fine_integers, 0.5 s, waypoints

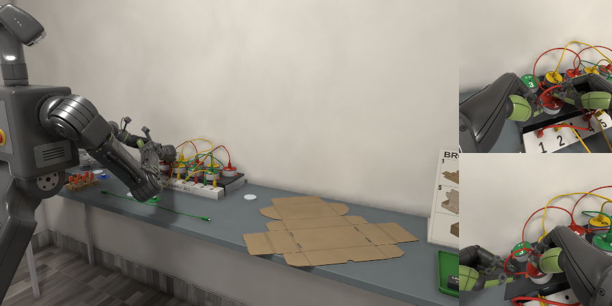R 642 17 913, 46 70 -55, 87 -48 13, 0, tips 19 45 123, 17 54 125, 7 45 63, -10 43 56, -22 42 51. L 627 75 909, 2 -68 -74, -100 -1 -1, 0, tips 15 -38 125, 16 -53 126, 6 -45 62, -11 -43 56, -22 -42 51. Base. Camera -522 -1027 1339, 83 49 -26, 51 -86 0
64188,1684,91251,-20765,-13301,-12211,0,1895,4490,12312,1688,5430,12480,675,4494,6302,-1027,4269,5564,-2179,4162,5064,62717,7457,90919,17963,-17909,7126,0,1504,-3826,12525,1639,-5313,12609,638,-4482,6250,-1051,-4264,5551,-2203,-4199,5054,0,0,0

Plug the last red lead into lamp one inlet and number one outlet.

64043,1052,88274,-20578,-14312,-12187,0,1795,6190,11512,2023,3455,11684,671,4450,6331,-1041,4297,5529,-2114,4115,5107,62677,7460,90929,17962,-17908,7117,0,1683,-5686,11830,2008,-3548,11934,638,-4483,6239,-1075,-4292,5518,-2128,-4117,5125,-2,-24,0
